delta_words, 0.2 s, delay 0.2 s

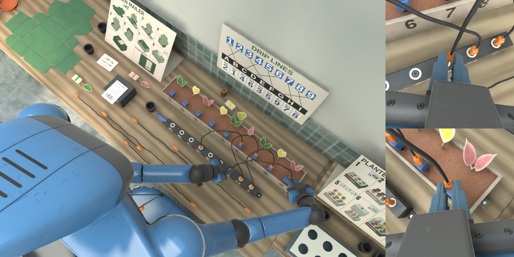R 424 1376 278, -11 70 71, 98 -2 18, 11. L 164 1417 337, 67 70 25, 35 0 -94, 11. Base. Camera 1510, 0 94 35, 100 0 0

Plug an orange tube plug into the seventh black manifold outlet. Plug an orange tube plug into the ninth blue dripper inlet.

R left 1 away 1 close 11 L away 1 close 11 B500500500
